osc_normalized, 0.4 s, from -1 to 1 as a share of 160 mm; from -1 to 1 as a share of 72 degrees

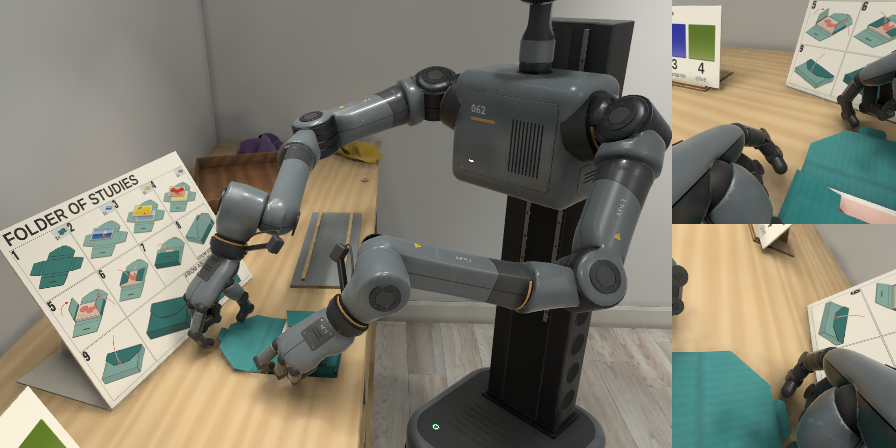R 719 -133 20, -18 -1 -98, 98 2 -18, 35, tips 17 11 112, 27 82 113, 6 44 75, -12 33 68. L 687 25 25, -15 -51 -85, -99 11 11, 36, tips 19 -11 112, 27 -81 114, 6 -44 75, -12 -33 67. Base. Camera 1092 640 585, -58 -71 -40, -77 64 -3

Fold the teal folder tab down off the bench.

[-0.101, -0.040, -0.068, 0.004, -0.076, -0.008, 0.27, 0.000, 0.000, 0.000, 0.000, 0.000, 0.000, 0.000, 0.000, 0.000, 0.000, 0.000, 0.000, 0.001, 0.010, -0.004, 0.000, 0.000, 0.000, 0.27, 0.000, 0.000, 0.000, 0.000, 0.000, 0.000, 0.000, 0.000, 0.000, 0.000, 0.000, 0.000, 0.000, 0.000, -0.001]
